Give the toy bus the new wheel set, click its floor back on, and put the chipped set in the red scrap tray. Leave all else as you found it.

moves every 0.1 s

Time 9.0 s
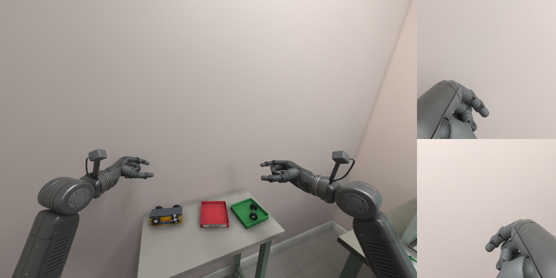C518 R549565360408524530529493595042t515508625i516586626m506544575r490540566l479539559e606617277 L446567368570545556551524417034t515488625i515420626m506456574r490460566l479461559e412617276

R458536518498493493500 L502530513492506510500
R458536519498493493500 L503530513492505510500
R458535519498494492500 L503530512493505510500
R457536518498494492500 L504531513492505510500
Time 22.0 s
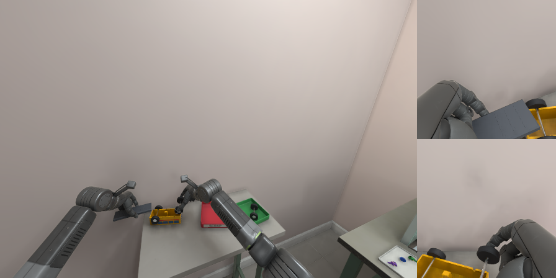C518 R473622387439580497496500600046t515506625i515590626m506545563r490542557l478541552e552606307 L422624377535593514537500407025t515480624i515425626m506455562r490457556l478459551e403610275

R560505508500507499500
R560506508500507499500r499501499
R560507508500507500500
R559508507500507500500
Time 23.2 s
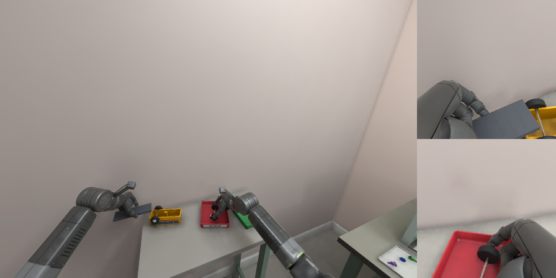C518 R512639394441581507512500599048t515505625i515592626m506545563r489543556l478541551e576615298 L422625377534593514537500407025t515480624i515425626m506455562r490457556l478459551e403610275

Rt500498500i500501500
Rt500497500i500501500
Ri500502500
Rt500498500m500500501r500500501
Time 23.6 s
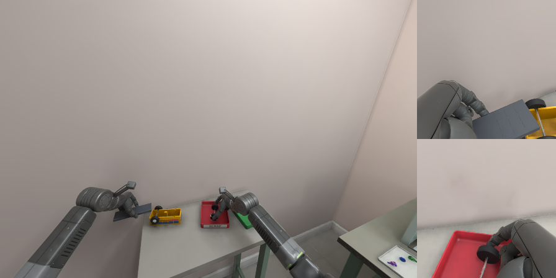C518 R512639393442581507512500599052t515502625i515593626m506545563r489543556l478541551e576615298 L422625377534593514537500407025t515480624i515425626m506455562r490457556l478459551e403610275

Rt500497500m500499505r501498503l500499504
R500497499t500495500i500502500m500498507r500498506l500499503
R500488499i500503500m500498508r500499504l501498506
R503479499m500500506
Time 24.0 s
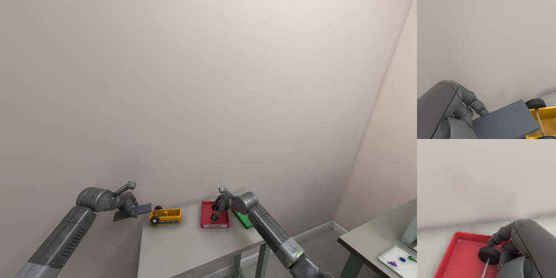C518 R511637393441581507512500599057t515498625i515596626m506543571r490541561l478540556e576615298 L422625377534593514537500407025t515480624i515425626m506455562r490457556l478459551e403610275

R512471499500501501500r500500502l500500503
R524473499500503501500m500501502l500500502
R540480500500505501500r500500502
R552491500500506501500m500500501r500500502
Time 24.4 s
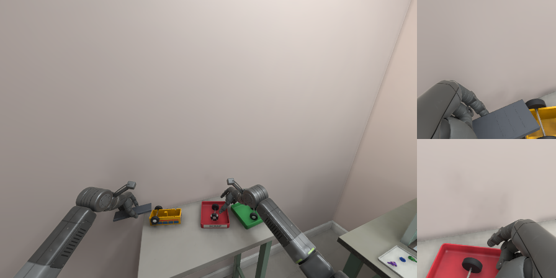C518 R522628394441580510516500599058t515497625i515597626m506544574r490541563l478539559e581613298 L422625377534593514537500407025t515480624i515425626m506455562r490457556l478459551e403610275

R560498500500506501500r500500502l501500501
R560498499500506501500r500500502
R560498499500507501500e532495485
R558498499500507501500
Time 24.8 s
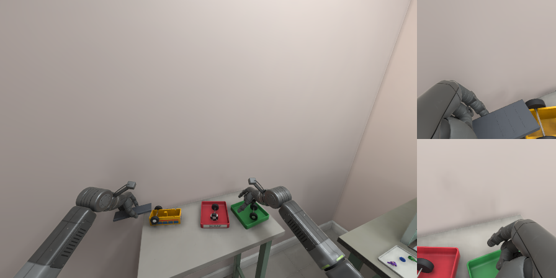C518 R545628394441579515525500597058t515497625i515597626m506544574r490541565l479539560e593612293 L422625377534593514537500407025t515480624i515425626m506455562r490457556l478459551e402610275

R556498500501506501500
R548500500501505501500
R532505499
R516509499500502500500
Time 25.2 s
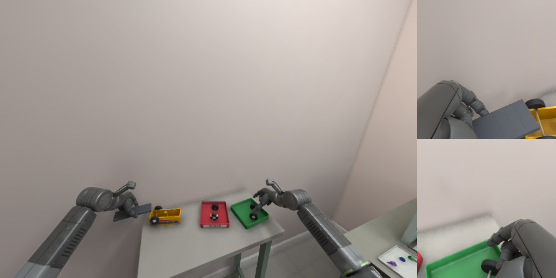C518 R561629394441579519530500595058t515497625i515597626m506544574r490541566l479539560e601610288 L421625377534593514537500407025t515480624i515425626m506455562r490457556l478459551e402610275

R505507499
hold
R499499499500500500500
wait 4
R498498499
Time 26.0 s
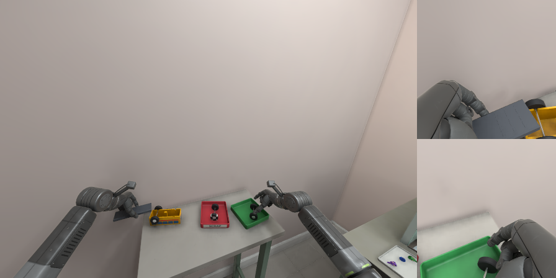C518 R562630394441579519531500595058t515497625i515597626m506544574r490541566l479539560e602611287 L422625377534593514537500407025t515480624i515425626m506455562r490457556l478459551e402610275

hold
hold
hold
R500503499t500502500i500499500
R500508499
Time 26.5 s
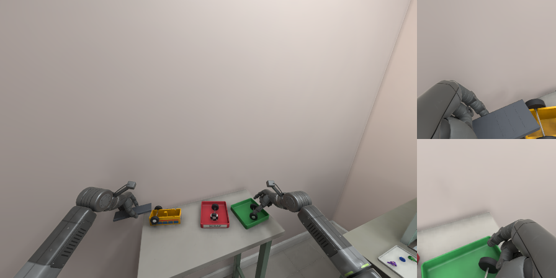C518 R562631395441579519531500595057t515498625i515596626m506544574r490541566l479539560e602611287 L422625377534593514537500407025t515480624i515425626m506455562r490457556l478459551e402610275

R500512499t500507501i500494501m500500498r500500499l500500498
R500513500t500499500i500500499m500500501r500500501l500499500
R500512499t500504500i500497500m500500499r500499500l500500499
R499510499t500498499i500503499m500500501r500500501l500500501
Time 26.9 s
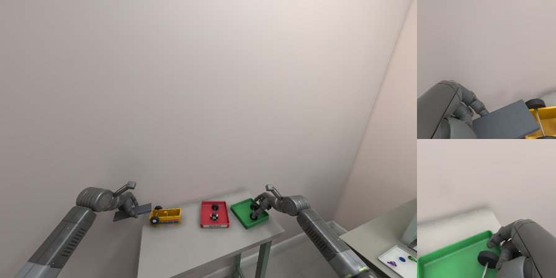C518 R562636395441579519531500595053t515501625i515594626m506544574r490540566l479539559e601613286 L422625377534593514537500407025t515480624i515425626m506455562r490457556l478459551e402610275

R500506499t500504499i500497499
hold
Rt500504500i500495500
Rt500501500
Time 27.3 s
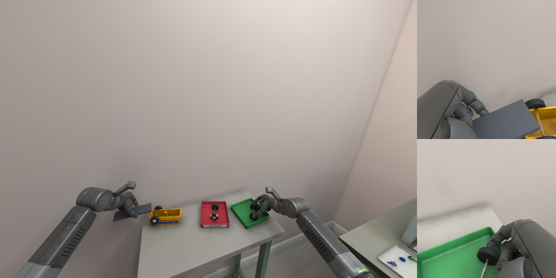C518 R562638395441579519531500595048t516504624i515591625m506544574r490540566l478539560e600613286 L422625377534593514537500407025t515480624i515425626m506455562r490457556l478459551e402610275

Rt500507501i500492501m500500499r500500499l501500499
Rt500513500i501487500m500500497r500500497l501500497
Rt500516500i501485500
Rm500500497r500500497l501500497
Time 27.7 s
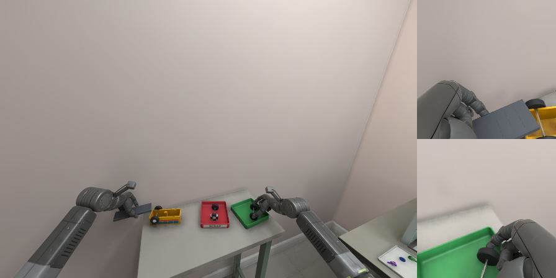C518 R562638395441579519531500595046t515505625i515589625m506544571r490540564l479539557e600613286 L422625377534593514537500407025t515480624i515425626m506455562r490457556l478459551e402610275

Rt500516500i500485500m500500497r500500497l501500497
R499494499m500500497
R499487499m500500497r500500497l500500498
R498475499m500500497l500500498
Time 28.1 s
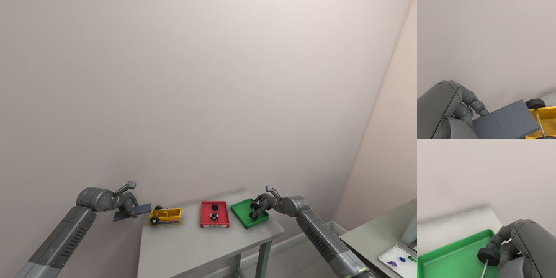C518 R562635395441579519531500595046t515505625i514589625m506544568r490540560l479539554e601613286 L422625377534593514537500407025t515480624i515425626m506455562r490457556l478459551e402610275

R496464499t501515499m500500497r500501497
R484464498500498500500
R466474497500496500500m500500497r500501498l500501499
R449487495500494500500
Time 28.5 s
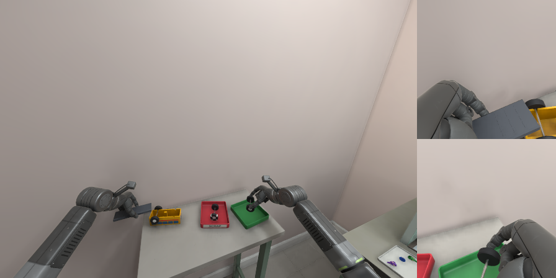C518 R553624394441579517528500596046t515505624i514589625m506544564r490541558l479540552e600610290 L421625377534593514537500407025t515480624i515425626m506455562r490457556l478459551e402610275

R442493495500493500500
R441496495500493500500m500501499r500501499l500501499
R441496495500493500500e474501515
R442496495500493500500e473500515
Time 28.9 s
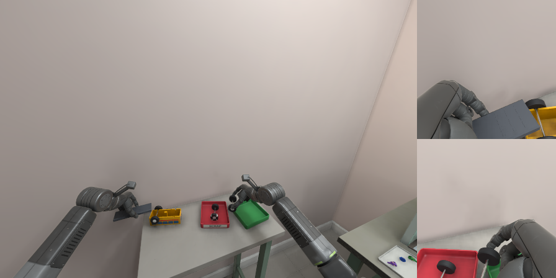C518 R531623392440579511519500598046t515505624i514589625m506545563r490542557l478541551e590612295 L422625377534593514537500407025t515480624i515425626m506455562r490457556l478459551e403610275

R442496494500493500500r499501499l500501499e471499515
R442496495500493500500
R442496495500494500500
R442497495501494500500
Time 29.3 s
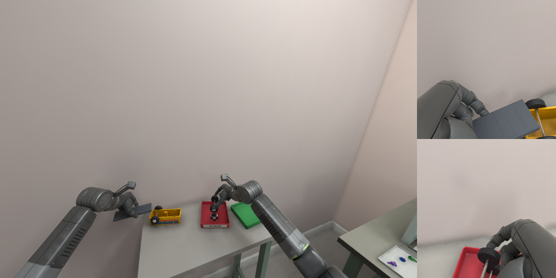C518 R508622390439579506510501599046t515505624i514589625m506545563r490543556l478542551e579611300 L422625377534593514537500407025t515480624i515425626m506455562r490457556l478459551e403610275

R442497494501493500500
R442496494500493500500
R443496495500493500500
R442496495500494500500
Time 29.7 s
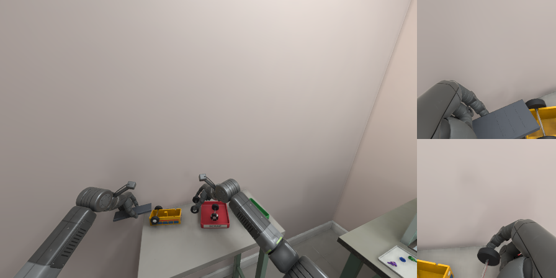C518 R485621388439579500501500600046t515505624i514589625m506545563r490543556l478542551e564609304 L422625377534593514537500407025t515480624i515425626m506455562r490457556l478459551e403610275

R442496495501494500500
R447499495500494500500
R456504496500495500500e469488505
R470509497500496500500
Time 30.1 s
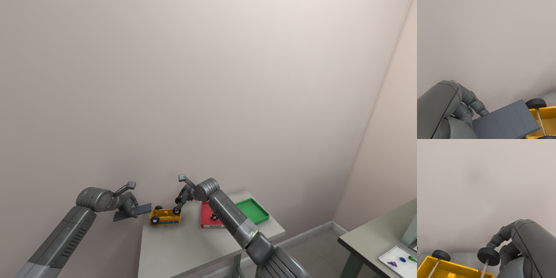C518 R466622387439579495493500600046t515505624i514589625m506545563r490543556l478542551e550605307 L422625377534593514537500407025t515480624i515425626m506455562r490457556l478459551e403610275

R484513498 Lt500488498
R496512498
hold
R502501499
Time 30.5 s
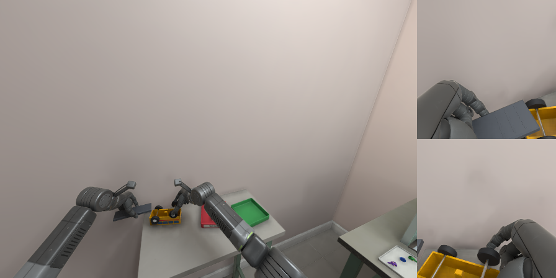C518 R463626386439579495492500600046t515505624i514589625m506545563r490543556l478542551e547605306 L422625377534593514537500407025t515480624i515425626m506455562r490457556l478459551e403610275

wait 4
R502498499
hold
hold
R502499499
hold
hold
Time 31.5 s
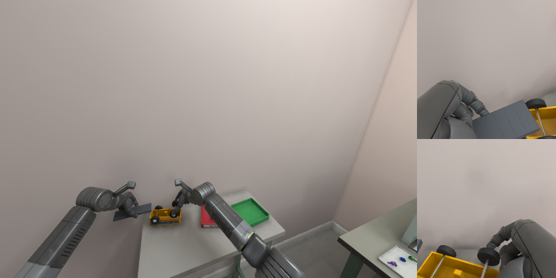C518 R463626386439579495492500600046t515505624i514589625m506545563r490543556l478542551e547605306 L422625377534593514537500407025t515480624i515425626m506455562r490457556l478459551e403610275

R501503499501500500500
R501509499501500499500
R501512498t499515500i502484500
R500511499
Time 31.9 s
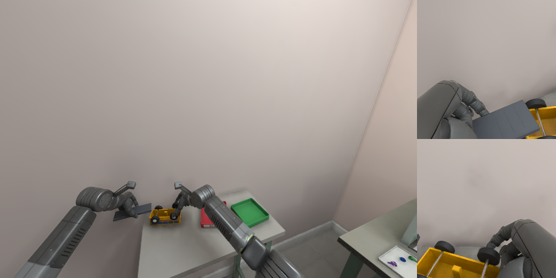C518 R463630386440580496492500600046t514505624i515589625m506545563r490543556l478542551e547606306 L422625377534593514537500407025t515480624i515425626m506455562r490457556l478459551e403610275

R501509499
R501507499t501512500i501488500
R501503499t501504500i500496500
R501502499t500499500i499501500
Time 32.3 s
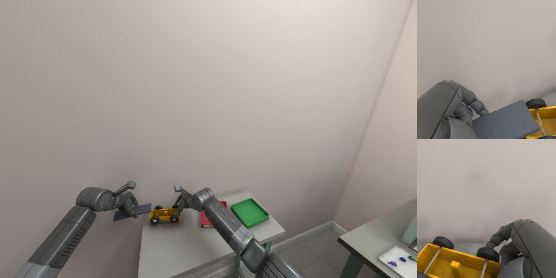C518 R463633386440580496492500600048t514505624i516590625m506545563r490543556l478542551e546607305 L422625377534593514537500407025t515480624i515425626m506455562r490457556l478459551e403610275

Rt500499500i500501500
Rt500498500i500502500
Rt500498500i500502500
Rt500495500i500504500m500500502r500499501l500499501
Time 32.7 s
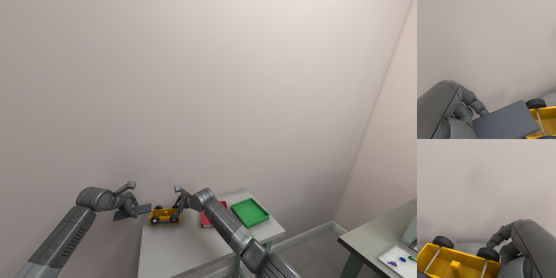C518 R463633386440580496492500600051t514502624i515592625m506545563r490543556l478542551e546608305 L422625377534593514537500407025t515480624i515425626m506455562r490457556l478459551e403610275

Rm500499506r501497503
Rm500498507r500498506l500499504
R501494499m500499507l501497505
R501487499m500500506r500500503l501499506
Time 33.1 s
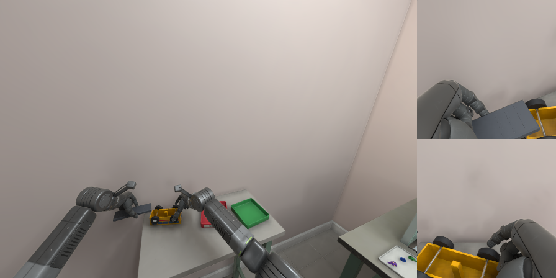C518 R463632386440580496492500600056t514498624i515595625m506543571r490540562l478539555e546607305 L422625377534593514537500407025t515480624i515425626m506455562r490457556l478459551e403610275

R502478499t501506500i500494500r500500505l501499505 L505498500500501500500
R502473499t501511500i500489500 L513499502500503500500t502487498i501513497
R506475498500496500500t501512500i500488500m500500501 L523499505500505500500
R511484496501490499500t500511500i500488500 L531500508500508500500
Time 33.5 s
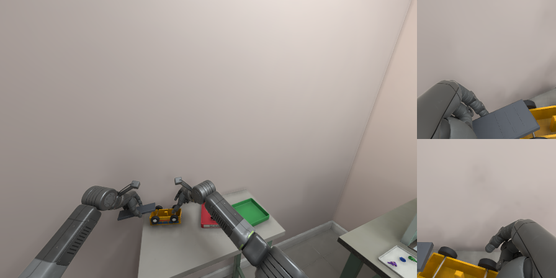C518 R464623386440580494489499599039t516509624i515583625m506543574r490540566l479539559e547605307 L427625379535593512533500406025t515481625i515426625m506455562r490457556l478459551e405610276

R518493495501486497500t500501500i500498500 L537500509500509500500
R520497494501484496500t500506500i500494500m500500499r500500499l500500499 L539500510499510500500
R520498493501483496500t500502500i500497500m500501500r500501500l500500501 L539499509500509500500
R519499492501482497500t500503500m500500501r500500501 L539499509500510501500
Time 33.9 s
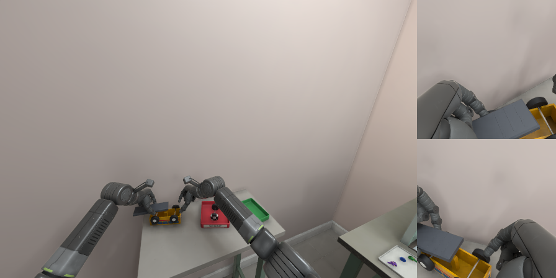C518 R471623383447583483468499595031t515514624i515577626m506544574r490540566l478539560e552603308 L442625382537593507520499402025t516481625i515426625m506455562r490457556l478459551e411608282

R519500493500483497500i500499500m500500501r500500501l500500501 L537501508500509501500
R517499494500485497500t500505499i500494499m500500499r500500499l500500499 L534503508500508500500
R513499495501489498500t500502500i499500500m500500499r500500499l501500499 L527507506500506500500
Ri500501500 L516510503500504500500
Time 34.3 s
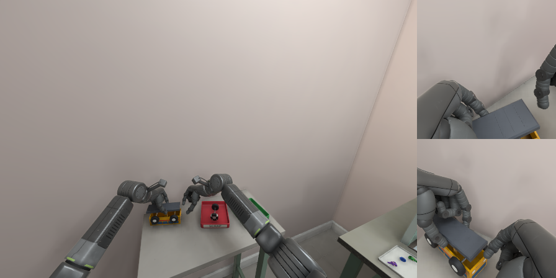C518 R477623381453585475451499587027t515517624i515575625m506544574r490540566l479539559e555601310 L453628385536593503510499401025t516481625i515426625m506455562r490457556l478459551e418607287

Rm500500501 L506509501t500487498
Ri500501500r500500501 L501505499
L500501499
hold
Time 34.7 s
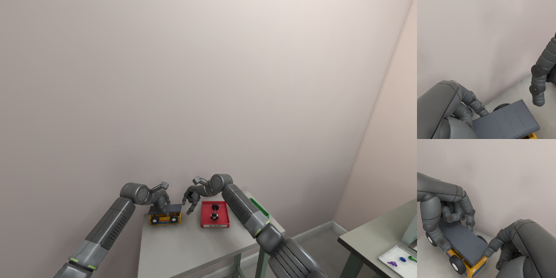C518 R477623381454585475451499587029t515516624i515577625m506544574r490540566l479539559e556601310 L454630386536593503509499400025t515481625i515426625m506455562r490457556l478459551e420608287

hold
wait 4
R493499498 L500502499499501500500
R484500497 L500505500498502500500
R471500496499499499500 L500507500
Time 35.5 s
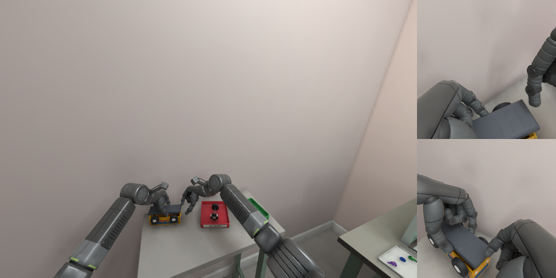C518 R474623381453585475451499587029t515516624i515577625m506544574r490540566l479539559e554600310 L454631386537593501508498400025t515481625i515426625m506455562r490457556l478459551e420607287

R465502497 L500506500
R462504496 L500506499
R465509496e474489500 L500505499
R474509496e482489501 L501503498
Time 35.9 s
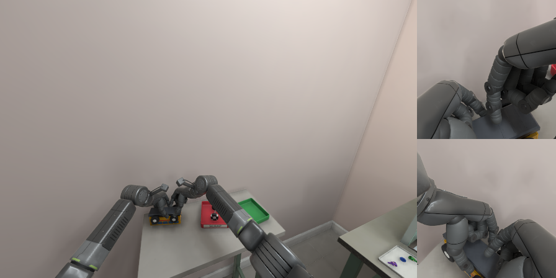C518 R461625379455585473450501587029t515516624i515577625m506544574r490540566l479539559e543597310 L454634386537593500508497400025t515481625i515426625m506455562r490457556l478459551e421608287

R483509498e488491501
R493508499e494496500
R498509499e497499500 L501501499
R501512499 L501501499
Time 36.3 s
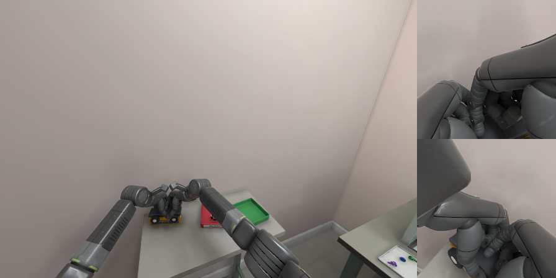C518 R456629379455585473451501587029t515516624i515577625m506544574r490540566l479539559e540594310 L454634386537593501508498400025t515481625i515426625m506455562r490457556l478459551e420608287

R501516498e500500500 L501502499
R501520498 L501502499
R502524497e499500500 L501503499
R501524497i499503501e498502499 L501503499499501500500
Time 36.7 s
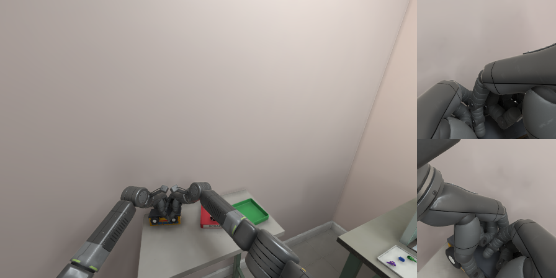C517 R455631381452584476451497587027t515516624i517573624m506544574r490540566l479539559e540594312 L453634387536593501508498400025t515481625i515426625m506455562r490457556l478459551e420608288

R502522496i498505501e498501500
R501515495i497506502e499499501 L501502500t499492499i501509499m500500502r500500501
R501508495i497507502e501494502 L501501500m500501503r500501502l501500502
R501502496i497507502e501490504 L501500500
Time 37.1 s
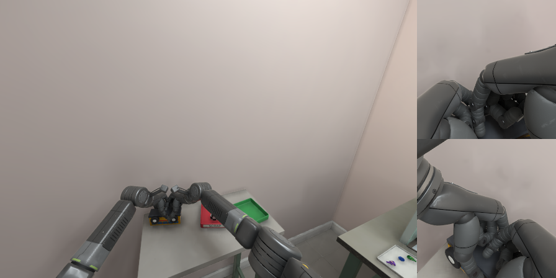C517 R455631381452584476451497587027t515516624i517574625m506544574r490540566l479539559e542593313 L454634387537593501507498400025t515481625i515425625m506455564r490457557l478459552e420608288

R501496497i496507501 Lt500490498m500501503r500501502l501501502
R504489498i497507500
R509484499i497507500 Lt500491498r500500501
R523482500i500500499 L501499498
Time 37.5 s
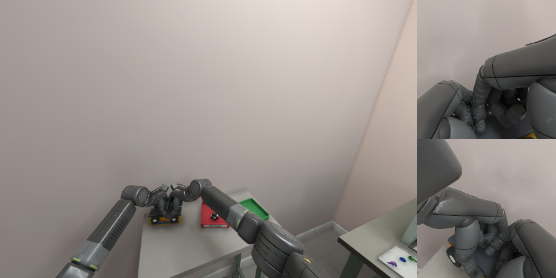C518 R457628380454585474451500587031t515516624i513581626m506544574r490540566l479539559e545590313 L454634386537593500507498400025t515481625i515426625m506456567r490458559l479460553e421608287

R537486501i502496500 L501498498
R538490501 L501497498
R529493500i501497500 L501496498t500489498
R515496499 Lt500491499i501508499
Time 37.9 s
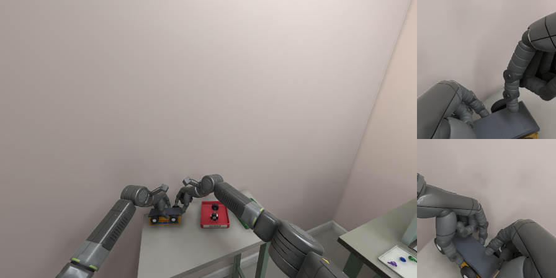C518 R469624380454585474451500587029t515516624i515578626m506544574r490540566l479539559e556591314 L454634386536593500507497400025t514481624i515425625m506456567r490458559l479460554e420608287

L500496499t501492499i501507499
hold
hold
hold
R502497498t500498500i500503500 L501500499i501508499
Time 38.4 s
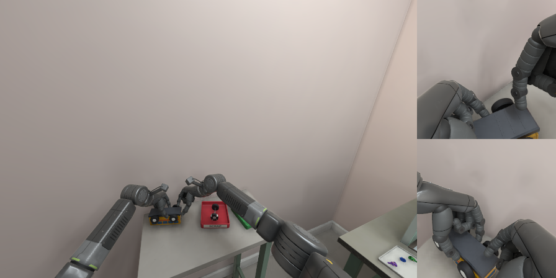C518 R471624380454585473451501587029t515516624i515577626m506544574r490540566l479539559e558591314 L454633386537593500507497400025t514481624i515425625m506456567r490458559l479460554e420608287

R504496497t500492500i500508500 L501501499t501491499
R507494496t500488500i500512500 L500502499i500509499m500500499r500500499
R508493495 L500501499t501493499i500506499
R510491494e513497500 L500502499t500498500i500502500m500500499r500500499
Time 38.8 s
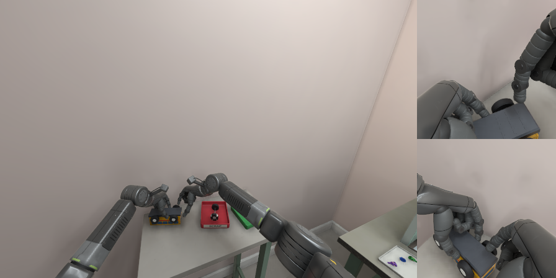C518 R473622379454585474451501587045t515506625i515588626m506544574r490540566l479539559e560591314 L454634386537593500507497400025t514481625i515425625m506456566r490458559l479460553e420608287

R511490493 Lt500501500i500499500m500500501r500500501
R513489492500501500500 Lt500501500i500498500m500500501
R514488491 L500500499t500501500i500497500
R516487491 L499493499t500501500i500497500
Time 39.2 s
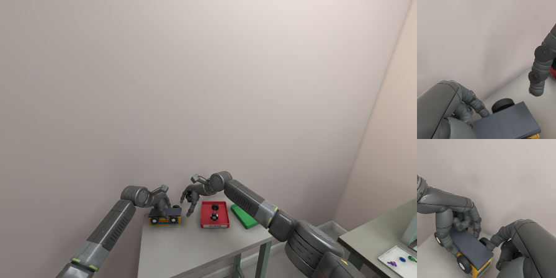C518 R477618377454585474452501587047t515504624i515589626m506544574r490540566l479539559e567590313 L454634386537593500507497400029t515484625i515423625m506456567r490458559l479460554e420608287

R517485491 L496485498t499502500i500497500
R517485490 L493478498t500508499i500492500m500500503r500500502l500500502
R517485489500501500500 L489475495t500512500i500488500m500500505r500502503l500500503
R515486490 L479472490t501513500i500488500m500500506r500502504l500500503
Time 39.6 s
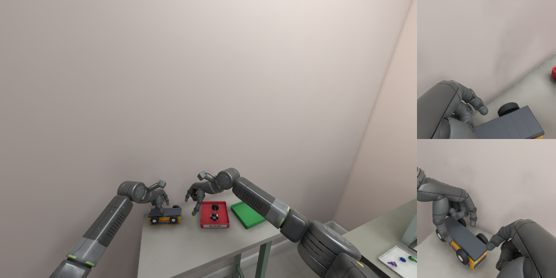C518 R484613373454585474452500588047t515504624i515589626m506544574r490540566l479539559e575589312 L451628385536593500507497400040t514491624i515415626m506456569r490459561l478460555e418606287

R514487491 L469470484e474492493
R512489492 L461469480r500500502l500500502
R511490493 L458467478m500500501r500500502
R509492495 L459467479m500500501
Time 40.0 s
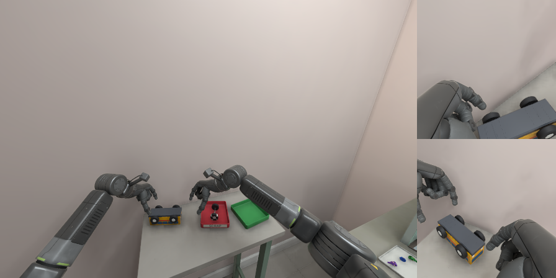C518 R489609371454585475453500588047t515504624i515589626m506544574r490540566l479539559e581588311 L438616378536593500507497400052t515499625i515408626m506456573r490460565l478460558e408603284

R508493495 L462468480l500501501
R506495496 L471475484
R504496497 L480483489
L491491494r500499501l501500501
